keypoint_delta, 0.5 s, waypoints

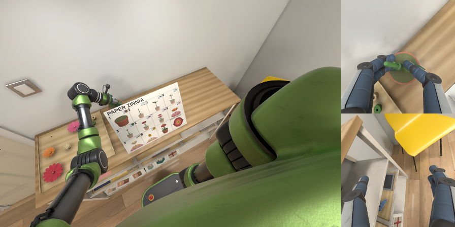R 442 859 367, 41 63 65, 62 33 -71, 126, tips 0 -75 146, 12 74 147, -12 74 147. L -380 669 528, -4 78 62, 90 29 -31, 18, tips 0 19 146, 12 -14 146, -12 -17 147. Base. Camera 1659, 0 85 53, 100 0 0

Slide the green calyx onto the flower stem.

R500500500 L500484499520506494480493507t500511500i500486500m500489499 B500500500
